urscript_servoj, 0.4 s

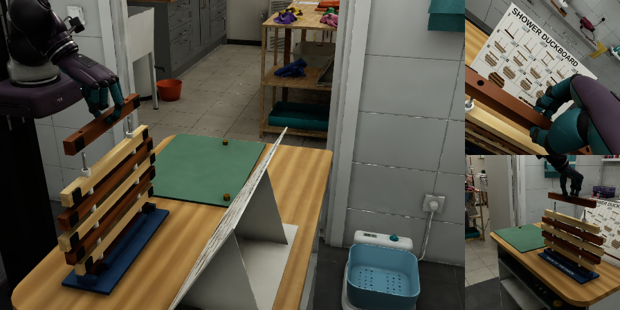R joints 42 28 -10 87 49 48 -79, 499 -349 327, 5 0 -100, 100 1 5, 13, tips 15 33 124, 24 61 125, 6 61 125, -10 42 56, -22 42 51. Torso joints 752. Base. Camera 1011 -1160 689, -26 86 -44, 96 28 0
servoj([0.7298, 0.4898, -0.1776, 1.5243, 0.8616, 0.8327, -1.3796])
rq_move(220)
set_thumb([0.015, 0.033, 0.124])
set_index([0.024, 0.061, 0.125])
set_middle([0.006, 0.061, 0.125])
set_ring([-0.010, 0.042, 0.056])
set_little([-0.022, 0.042, 0.051])
set_torso([0.752])
set_base([0.000, 0.000, 0.0000])

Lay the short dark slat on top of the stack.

servoj([0.7307, 0.5049, -0.1776, 1.5252, 0.8631, 0.8261, -1.3753])
rq_move(255)
set_thumb([0.017, 0.049, 0.119])
set_index([0.023, 0.052, 0.122])
set_middle([0.005, 0.054, 0.122])
set_ring([-0.011, 0.042, 0.057])
set_little([-0.021, 0.041, 0.051])
